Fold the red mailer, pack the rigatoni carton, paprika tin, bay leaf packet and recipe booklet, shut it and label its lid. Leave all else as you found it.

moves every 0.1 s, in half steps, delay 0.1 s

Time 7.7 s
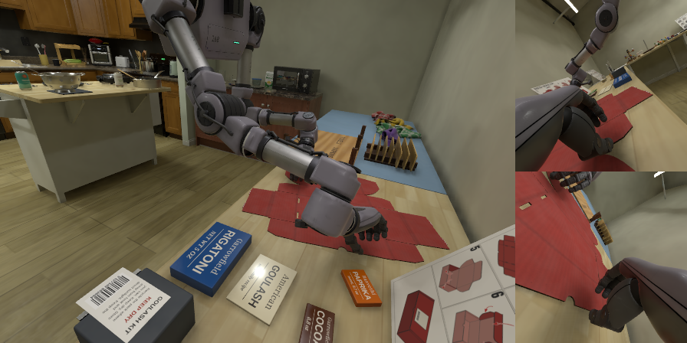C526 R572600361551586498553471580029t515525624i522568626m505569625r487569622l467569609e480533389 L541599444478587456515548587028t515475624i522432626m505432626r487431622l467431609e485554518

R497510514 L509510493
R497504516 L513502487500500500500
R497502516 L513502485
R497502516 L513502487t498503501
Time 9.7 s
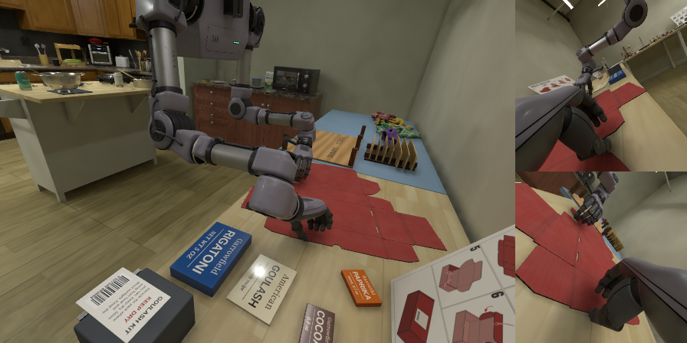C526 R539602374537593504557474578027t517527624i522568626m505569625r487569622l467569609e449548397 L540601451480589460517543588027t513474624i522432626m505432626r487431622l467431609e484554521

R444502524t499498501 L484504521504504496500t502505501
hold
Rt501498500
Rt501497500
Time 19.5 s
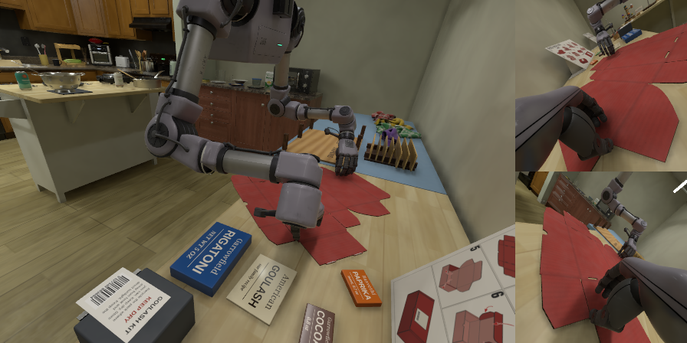C526 R533602375515597519535477591028t515525624i522568626m505569625r487569622l467569609e450545380 L597602470492599486513515598028t515475625i522432626m505432626r487431622l467431609e535552530

R474506524507530509500 L581504432494520496500
R478506526508530507500 L577502429490522493500
R478506528508530507500 L572502425489526491500
R480506531508532507500 L566502423487530489500
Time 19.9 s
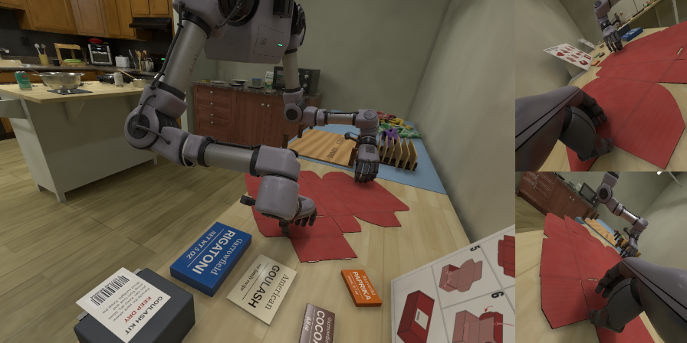C526 R529602378514597519551477583029t515525624i522568626m505569625r487569622l467569609e442543381 L611602459493598484525518595028t515475624i522432626m505432626r487431622l467431609e548551516

R482506533508532507500 L560502418487528487500
R481506535508530505500t502501501 L554504416487526485500
R481506537508528505500 L546504417489516485500
R481506535506528504500 L536504422489508485500
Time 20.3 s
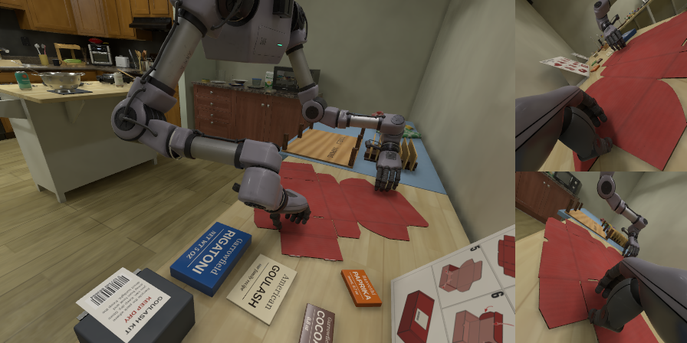C526 R526602383514597519568477569028t517526624i522568626m505569625r487569622l467569609e433540386 L624602442497597476545522587027t514474624i522432626m505432626r487431622l467431609e565545498

R479506537506526504500t500499501 L525504426489504485500t500499501
R480506533506522502500 L517504435489504487500t500500501
R480506531506518502500t500497500 L508504444491504489500t501500501
R482506527504516502500 L503504456493502491500
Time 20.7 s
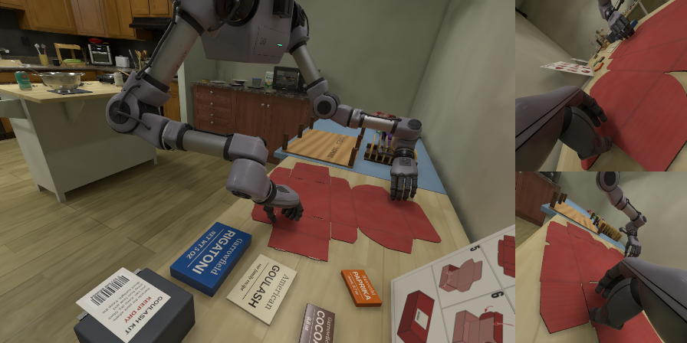C526 R522602389514597519581478554025t515528625i522568626m505569625r487569622l467569609e426538396 L631602426506595468551524582026t514473624i522432626m505432626r487431622l467431609e573537486

R487506519t501496500 L498506476t501501500
Rt501495501 L497506490498500498500t501502500
R498504504502502500500
Rt502494501 Lt501502500
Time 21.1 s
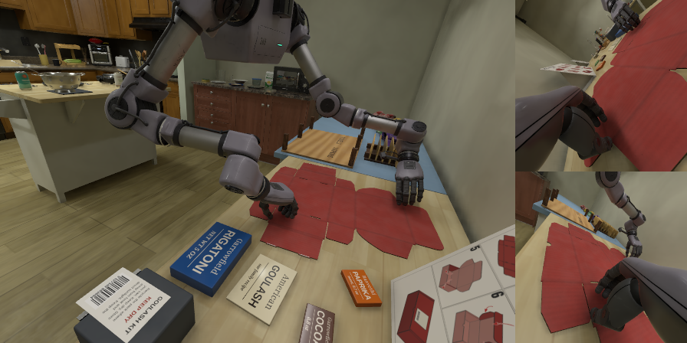C526 R521602392514597519584478550026t515528624i522568626m505569625r487569622l467569609e424537398 L632602421509594467553524582026t515473624i522432626m505432626r487431622l467431609e573537484

hold
R496502504t502494501 L498502500
R496486504t501494501 L498486500t500502501
R502468502t501493501 L500468502
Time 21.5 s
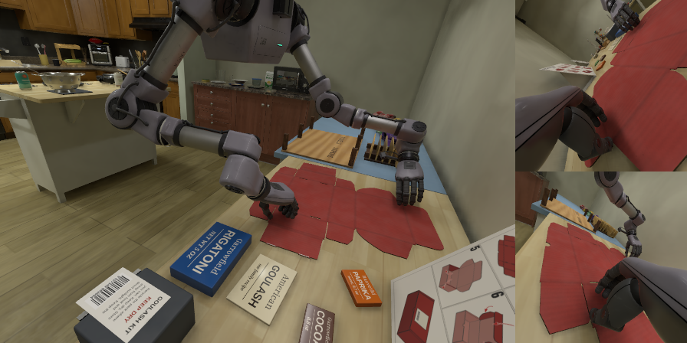C526 R521602392514597519584478550027t516526624i522568626m505569625r487569622l467569609e424537399 L632602421509594467553524582027t516474624i522432626m505432626r487431622l467431609e573537484

R529458488500494500500t500498500 L503460508502500502500
R558464474498488500500t499503500 L507466515506500504500t500499500
R587478462496482498500 L510478523508498507500
R600490455496480500500 L508490527508498507500
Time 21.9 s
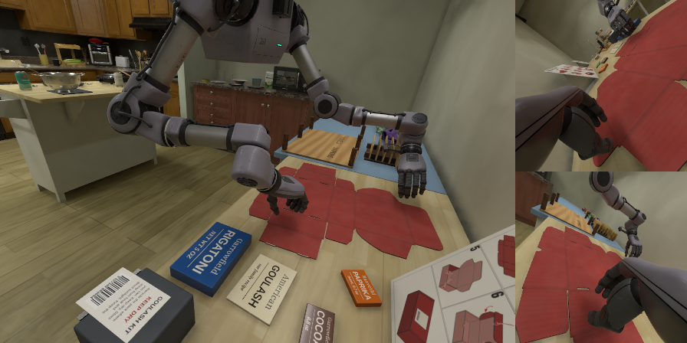C526 R528595388513597519581478554030t516523625i522568626m505569625r487569622l467569609e428539394 L632595423507595469552523582028t515475625i522432626m505432626r487431622l467431609e571538485

R608496452494478500500 L506496531510498507500
R608496450494476500500 L508496529510498507500
R606496452494476500500 L508496529510498507500
R604496453494478500500 L506498531509498509500
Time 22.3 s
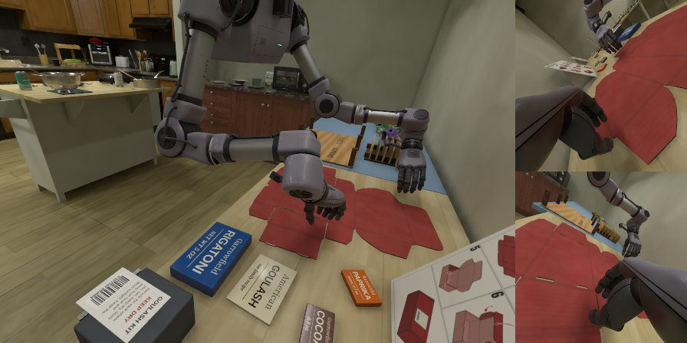C526 R549594379510598518571480568029t515525625i522568626m505569625r487569622l467569609e455550391 L634594429504597475550520584028t515475625i522432626m505432626r487431622l467431609e573538487

R606496452494478500500 L506498531509498509500
R606496452492478499500 L508496529510498507500
R606496452492478499500 L508496529510498507500
R606496452494478500500 L506498529510498507500
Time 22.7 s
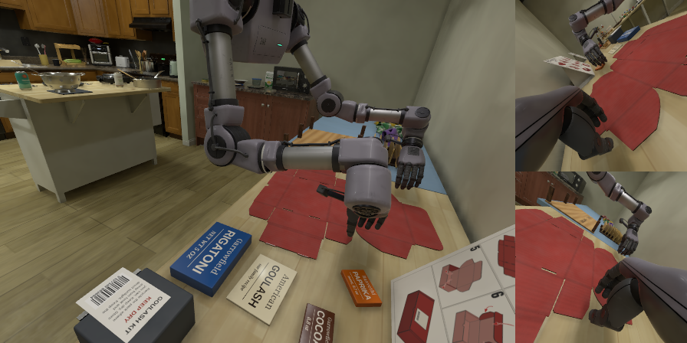C526 R571593369508598515559483579029t515525625i522568626m505569625r487569622l467569609e486550385 L635593435499598481547517586028t515475625i522432626m505432626r487431622l467431609e575537489

R608496450494478500500 L506498531509498509500
R600496453494480500500 L506498527508498507500
R562496470494488500500 L505498518506500504500
R523498490
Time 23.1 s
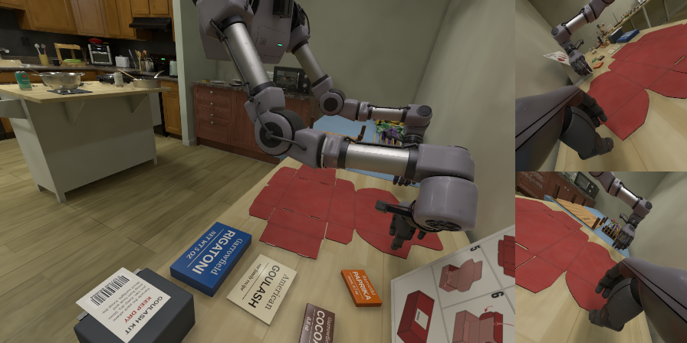C526 R593592359506599513546485588029t515525625i522568626m505569625r487569622l467569609e519535377 L636592442494599488545514588028t515475625i522432626m505432626r487431622l467431609e578535491

R496504500498500500500
hold
B499500500
R502500500 B492497503
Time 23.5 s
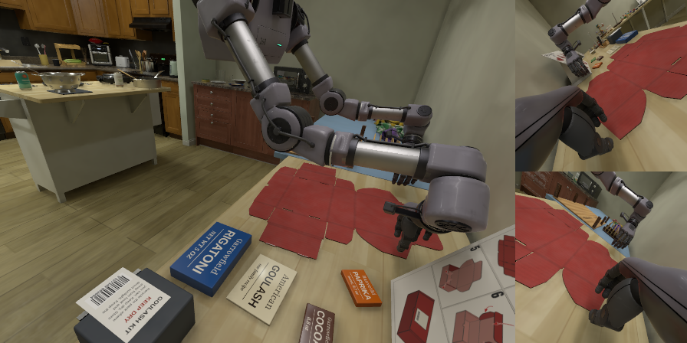C526 R593592359507599512545486588029t515525625i522568626m505569625r487569622l467569609e519535377 L636592442494599488546514588028t515475625i522432626m505432626r487431622l467431609e578535491

B479492507
B464487513
B453482516
B445479519
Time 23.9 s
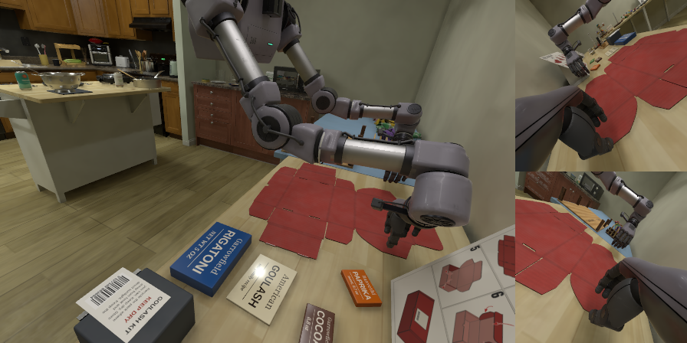C526 R586592362506599512543486589029t515525625i522568626m505569625r487569622l467569609e513535379 L626592447494599488544514589028t515475625i522432626m505432626r487431622l467431609e570535493

B443478520
B446480519
B453483517
B466487512
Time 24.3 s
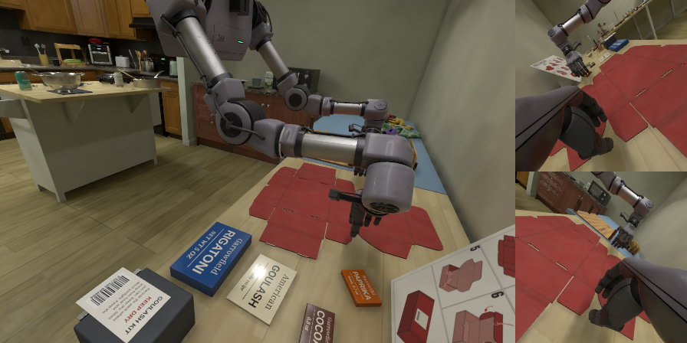C526 R566593370505599513538486591029t515525625i522568626m505569625r487569622l467569609e494535382 L602593457494599488539514591028t515475625i522432626m505432626r487431622l467431609e544535500

B482493507
hold
hold
hold
